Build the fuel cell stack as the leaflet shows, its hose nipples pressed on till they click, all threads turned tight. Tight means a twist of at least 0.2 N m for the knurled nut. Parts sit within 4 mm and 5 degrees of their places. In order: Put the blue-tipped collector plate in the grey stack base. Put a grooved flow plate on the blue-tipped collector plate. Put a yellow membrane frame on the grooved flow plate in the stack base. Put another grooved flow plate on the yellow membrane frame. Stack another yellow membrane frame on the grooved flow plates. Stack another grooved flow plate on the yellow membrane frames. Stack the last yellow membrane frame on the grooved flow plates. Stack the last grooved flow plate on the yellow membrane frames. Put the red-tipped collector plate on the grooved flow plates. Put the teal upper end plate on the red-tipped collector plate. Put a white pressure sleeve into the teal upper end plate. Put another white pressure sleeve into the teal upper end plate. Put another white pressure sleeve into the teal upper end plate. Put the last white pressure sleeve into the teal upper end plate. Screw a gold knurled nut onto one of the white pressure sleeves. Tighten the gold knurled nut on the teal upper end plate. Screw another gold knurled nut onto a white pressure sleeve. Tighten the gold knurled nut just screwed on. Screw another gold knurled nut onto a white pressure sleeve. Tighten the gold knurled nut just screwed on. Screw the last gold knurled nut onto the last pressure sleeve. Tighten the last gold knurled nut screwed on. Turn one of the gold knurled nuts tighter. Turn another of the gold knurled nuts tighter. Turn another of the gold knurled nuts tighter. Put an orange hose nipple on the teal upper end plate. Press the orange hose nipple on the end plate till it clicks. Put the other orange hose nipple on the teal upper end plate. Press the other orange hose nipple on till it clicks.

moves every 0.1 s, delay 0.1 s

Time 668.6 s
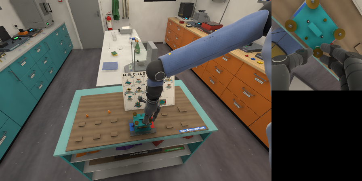C542 R522650350500600500567500574015t500480677i515518678m485518678e616513359 E496542

R498499500501548500500e506505500
R499499500501549500500
R499499500500549500500e506504499
R499499500500548501500
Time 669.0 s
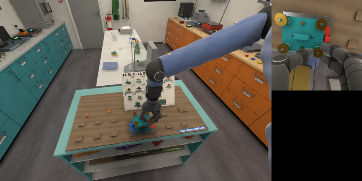C542 R522650350500600500599500513015t500480676i515518678m485518678e617516359 E496542

R499499500500548501500
R499499500500548500500e504507500
R500499500500548500500
R500499499500549500500e504506499
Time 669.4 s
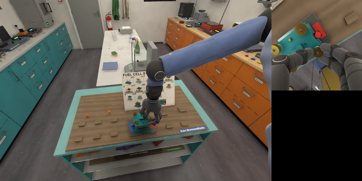C542 R522650351500600500584500445015t500481676i515518678m485518678e619518359 E496542

R500499499500549500500
R500499499500548500500e504505499
R500499499501548501500
R500499498501548501500e505507498
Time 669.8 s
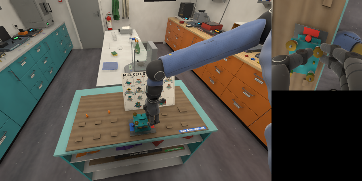C542 R523651351500600499528499404015t500480676i515518677m485518678e620521359 E496542

R499499498500548500500
R499499498500549500500e505504499
R499499498500549500500
R499499498500548500500
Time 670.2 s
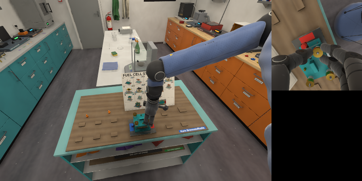C542 R523651351500600500459500409015t500480676i515518677m485517678e621522359 E496542

R499499498500548501500e507506498
R499499498500548501500
R499499498500548500500
R498499498500549500500e502505500
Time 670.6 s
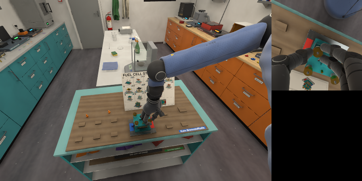C542 R523651350500600500410500457015t500480676i515518677m485517678e622524359 E496542

R498499498500549500500
R498499498500548501500e504506498
R498499498500548501500
R498499498500548501500e504505498
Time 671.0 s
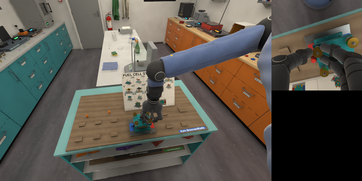C542 R523651350500600500404500527015t500480677i515517677m485517678e622526359 E496542

R497499498500549500500
R497499499500548500500
R498499499500533500500
hold
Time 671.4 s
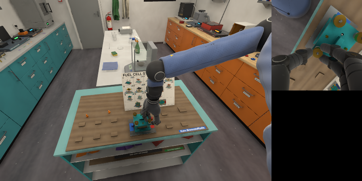C542 R523651350500600500444500583015t500480677i515517677m485517678e622528360 E496542

R498499499501502500500
hold
hold
R499499499
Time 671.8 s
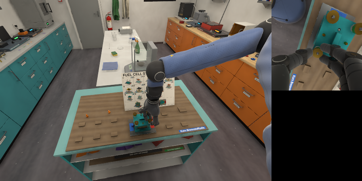C542 R523651350500600500454500589015t500480676i515517677m485517678e622529360 E496542

hold
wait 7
Rt500504499i500498499m500497499
Rt500501500i500499500m500499500e502494498
R498498499t500499500i500501500m500501500
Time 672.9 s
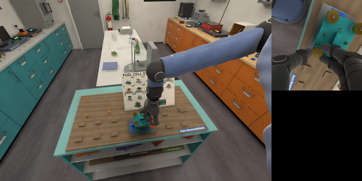C542 R523651350500600500454500589015t500480677i515518677m485518678e623528360 E496542

Rt500497500i500503500m500503500
hold
hold
R499499499m500501500
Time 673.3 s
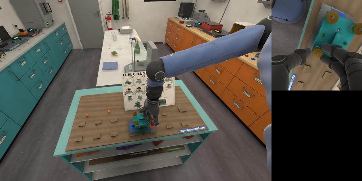C542 R523650350500600500454500589021t500477677i515520677m485520678e622526360 E496542

Ri500501500m500502500
R499498499500497500500i500502500e502494498
R499497499500491500500e499488498
R499495499500480500500i500501501
R499494499500465500500e504492496
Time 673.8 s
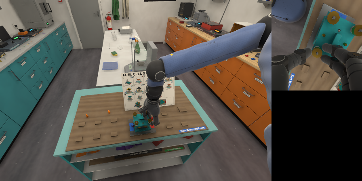C542 R523650350500600500449500586023t500477677i515522677m485522678e621523359 E496542

R500494499500455499500e503492497
R500495500500452499500e500495498
R499497500500451499500e503495498
R499498499500450499500
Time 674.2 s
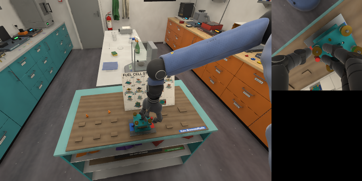C542 R523648350500600500410500543023t500477677i515522678m485522678e621520359 E496542

R499498499500450499500t500499500
R499499500500451500500e502497498
R499500500500451500500
R498499500500451499500
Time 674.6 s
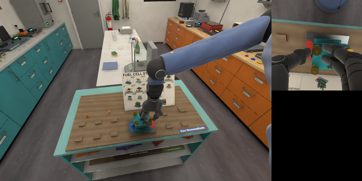C542 R523648350500600500404500472024t500476677i515522678m485522678e620518359 E496542

R499499499500451499500e500498499
R498499500500452500500
R499499499500452500500e506506498
R499499499501452499500
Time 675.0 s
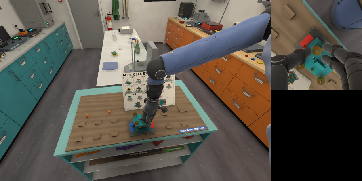C542 R523648350500600500446500416024t500476677i515522678m485522678e620517358 E496542

R499499499501451499500
R497499499500451500500e501498499
R497500498500451500500
R499499499500451499500
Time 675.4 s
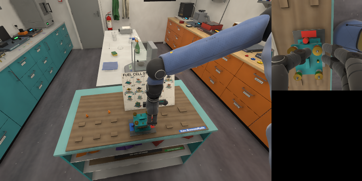C542 R522648350500600500514500401024t500476677i515522678m485522678e619517359 E496542

R499499498500451499500e501496499
R499499499500451500500
R498500498500450500500
R499500498500450500500e500497499
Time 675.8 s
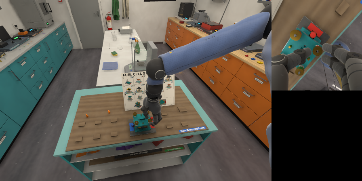C542 R522648350500600500576500435024t500476677i515522678m485522678e619515359 E496542

R499499498501451499500
R499499498501451499500
R499499498500451500500e500498498
R499499499500451500500
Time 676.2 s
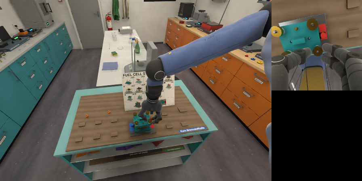C542 R522649350500600500600500501024t500476677i515522678m485522678e617514359 E496542

R499499499500451500500
R500499498500450499500e501498499
R500499498500450499500e501493498
R500500498500453499500
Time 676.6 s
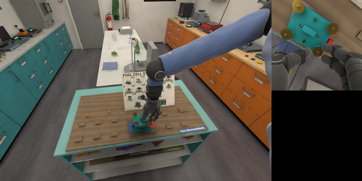C542 R522649350500600500574500567024t500476677i515522678m485522678e616512359 E496542

R500502499500456500500
R499503499500465500500
R499505499500477500500e500502501
R499504499500489500500
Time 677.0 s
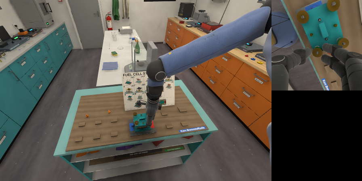C542 R523650350500600500520500598024t500476677i515522678m485522678e616511359 E496542

R499501499500496500500
hold
hold
hold
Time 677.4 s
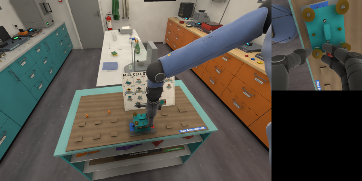C542 R523652350500600500510500600024t500476677i515522678m485522678e615511359 E496542

R500499499500501500500t500506500i500494500m500496501
R501499499500503500500
R500499498500506499500t500506500i500494500m500495500
R499499499500511499500t500500499i500498500m500494500
R499499499500522500500t500500499i500499499m500494499
